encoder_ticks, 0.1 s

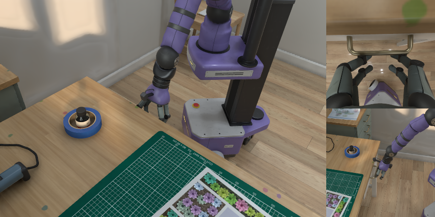R joints -58 40 -5 108 3 14 97, 392 434 647, 22 22 -95, 71 -71 0, 41, tips 18 -27 146, 18 30 148, -18 28 147, -18 -28 147. Torso joints 339. Camera 469 1175 1373, -12 -74 -66, -99 11 6
1387,2505,1986,3282,2077,2207,3150,41,18,-27,146,18,30,148,-18,28,147,-18,-28,147,339

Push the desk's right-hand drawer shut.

1394,2509,1992,3267,2077,2216,3144,39,19,-30,147,18,26,147,-18,28,147,-18,-28,147,339
